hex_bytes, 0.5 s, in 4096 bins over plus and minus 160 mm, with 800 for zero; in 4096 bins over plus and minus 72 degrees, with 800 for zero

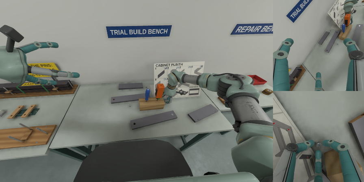R 252 599 485, 0 100 0, -77 0 -63, 28, tips 0 -22 146, 19 11 147, -20 11 147. L -279 178 292, 39 54 75, 88 3 -48, 142, tips 0 82 147, 71 -41 147, -71 -41 147. Base. Camera 622, 0 71 70, 100 0 0

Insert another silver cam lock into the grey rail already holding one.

803803846800800800CC88008008008008008008008008007FE7FE7FC800800800000800800800800800800800800800800800800
